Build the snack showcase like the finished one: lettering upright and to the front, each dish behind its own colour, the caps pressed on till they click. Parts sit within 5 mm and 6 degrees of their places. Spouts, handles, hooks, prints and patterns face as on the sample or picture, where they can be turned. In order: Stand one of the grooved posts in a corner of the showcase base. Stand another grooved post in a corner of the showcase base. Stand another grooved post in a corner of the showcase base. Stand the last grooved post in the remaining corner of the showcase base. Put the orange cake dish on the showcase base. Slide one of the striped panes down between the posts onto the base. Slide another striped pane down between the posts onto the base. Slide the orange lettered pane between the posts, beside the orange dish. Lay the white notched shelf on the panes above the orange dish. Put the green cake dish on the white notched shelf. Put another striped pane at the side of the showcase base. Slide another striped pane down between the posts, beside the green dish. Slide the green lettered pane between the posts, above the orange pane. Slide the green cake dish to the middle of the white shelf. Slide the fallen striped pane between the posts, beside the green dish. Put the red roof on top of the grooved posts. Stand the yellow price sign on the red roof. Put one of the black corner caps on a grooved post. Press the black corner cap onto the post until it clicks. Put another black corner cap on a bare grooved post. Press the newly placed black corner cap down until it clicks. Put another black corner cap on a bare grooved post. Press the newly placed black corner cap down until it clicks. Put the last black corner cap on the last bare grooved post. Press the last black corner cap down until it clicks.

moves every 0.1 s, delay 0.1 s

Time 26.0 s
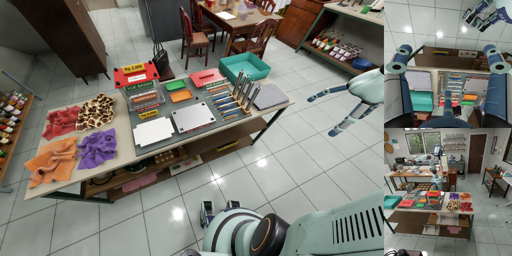C556 R614583315501600499400501505142t500418647i571541647m429541647e558508251

hold
B499499505
B496497516
B493495532
B490492547
B488489558
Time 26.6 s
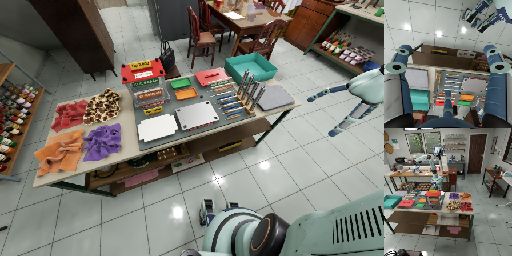C556 R614582315501600499400501505142t500418647i571541647m429541647e558508252

B486487566
B485487569
B486488568
B487489563
B488490556
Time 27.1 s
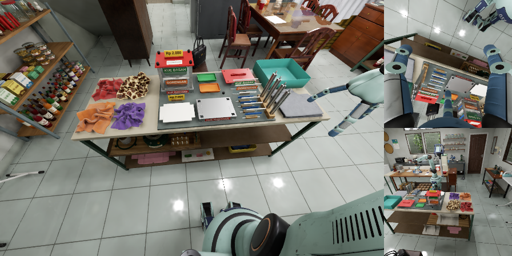C556 R614582315501600499400501505142t500418647i571541647m429541647e558508252

B491492545
B494494530
B497498513
hold
hold
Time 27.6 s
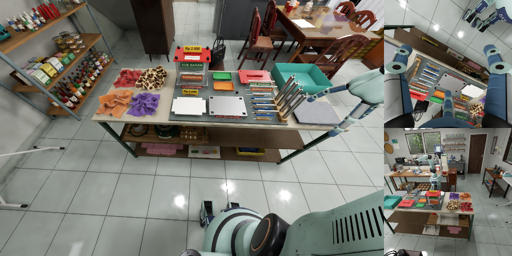C556 R614583315501600499400501505142t500418647i571541647m429541647e558508251

hold
hold
hold
hold
R500503500501504498500t500503500i497498500m503498500
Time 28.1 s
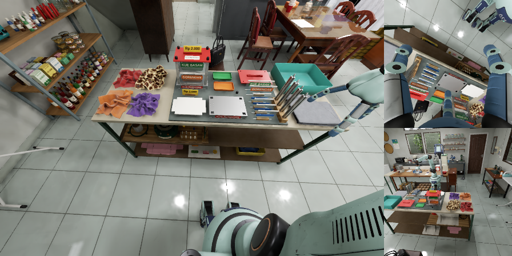C556 R614583315501600500400501506142t500418647i571541647m429541647e558508251

R501506500503508496500t500512500i490494500m510494500
R501507499504511494500i490494500m510494500
R501508500505514492500t500510499i491495499m509495499
R502509501506516492500t500507499i491495499m509495499
R503510502507516492500t500506500i490495500m510495500
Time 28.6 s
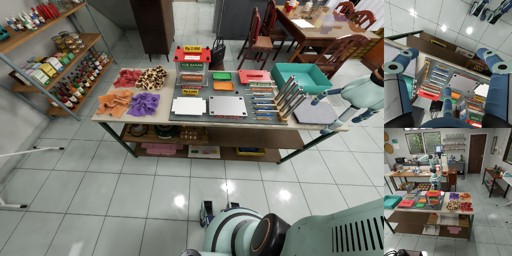C556 R615587316514599507406512531114t500434646i556532646m444532646e554507247

R504510504508515493500t500506500i489494500m511494500
R505510505509516493500t500506500i489494500m511494500
R505510505509515494500t500507500i490494500m510494500
R505510506510515494500t500508500i490494500m510494500
R506510506511515495500t500509500i490494500m510494500
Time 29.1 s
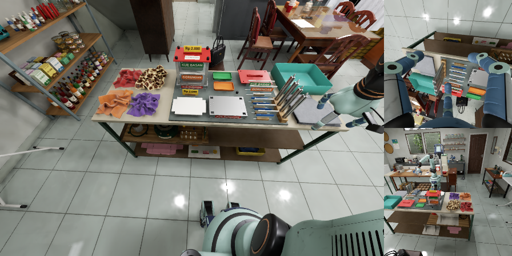C556 R618592319528594516419515556088t500443646i542525647m458525647e551506243

R506510506511515496500t500509500i490494500m510494500
R506510506512514497500t500509500i496497500m504497500
R506511506513514497500t500511500i496497500m504497500
R507511506513514498500t500512500i497498500m503498500
R507510506513514499500t500504500i493496499m507496499
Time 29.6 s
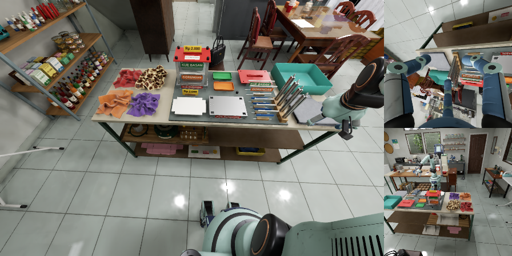C556 R622598323540587528438503578063t500458646i533519647m467519647e551506243

R507510506513513501500t500520495i472484489m528484489
R506510506514512501500t500506499i493496498m507496498
R507510506515512502500t500522494i480489491m520489491
R507510506515512503500t500493502i515509505m485509505
R507510506514512503500
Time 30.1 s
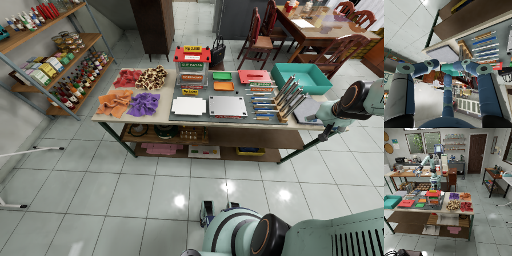C556 R626603326545580540458479588022t500476643i515508641m485508641e552506245

R507510506514511504500
R507510506515511505500
R507510506514511505500t500499501
R506508505512509505500
R504506504510506504500
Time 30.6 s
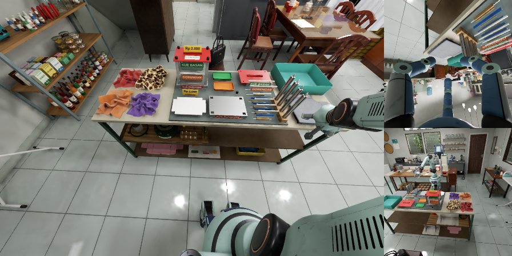C556 R629608330547572551479453586056t500464647i531518646m469518646e556507249

R503505503508505504500
R504505503509505505500
R506507505511506507500
R506509506513507509500
R507509506514508509500
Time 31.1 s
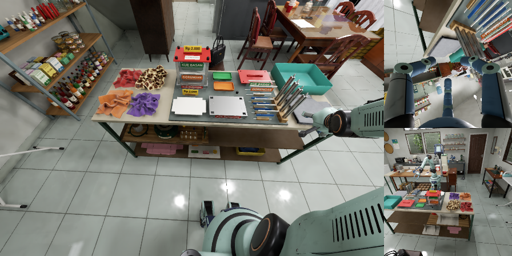C556 R632612333545567559495436576056t500464647i531518646m469518646e560509253

R507509505514508510500
R507509505514508510500
R507509506514507511500
R507509506514507511500
R507508505514506512500
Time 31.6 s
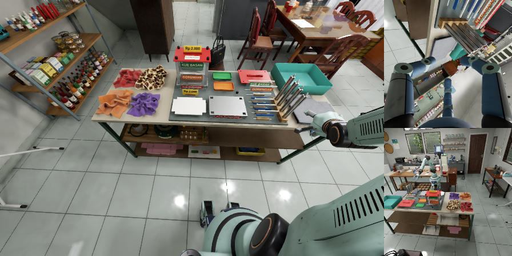C556 R635616336542559569520420556056t500464647i531518646m469518646e568512260

R506508505513506512500
R506508505513506512500
R506508506513505513500
R507508506513504513500
R507508505513504513500
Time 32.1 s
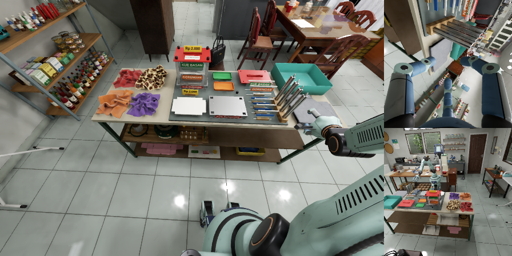C556 R639620340536550579545417532056t500464647i531518646m469518646e577516265

R506509505512504514500
R506508505512503514500
R506508505512503514500
R506508505512503514500
R506508505512502514500
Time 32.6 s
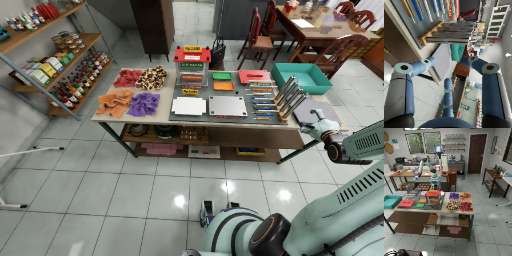C556 R641624343529540587568427511056t500464647i531518646m469518646e588523270

R506508505512502515500
R505508505512501515500
R505508505511501515500
R506508505511500515500
R506508505512499515500
